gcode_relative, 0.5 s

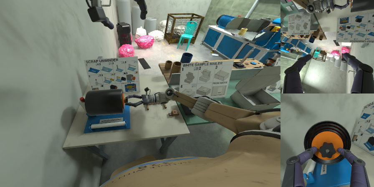R 475 -89 142, 26 97 3, 91 -23 -33, 55, tips 0 -36 146, 0 36 146. L 434 -114 565, 55 -51 -67, 47 84 -26, 88, tips 0 53 146, 0 -52 146. Base. Head -21 47. Camera 93 -30 622, 63 -24 -74, -36 -93 0

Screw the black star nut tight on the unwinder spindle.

T1 G91 G1 X-0.4 Y0.2 Z0.6 A-21.2 B-55.5 C9.6 S55.3
T2 G91 G1 X0.0 Y0.0 Z0.0 A0.0 B0.0 C0.0 S88.1
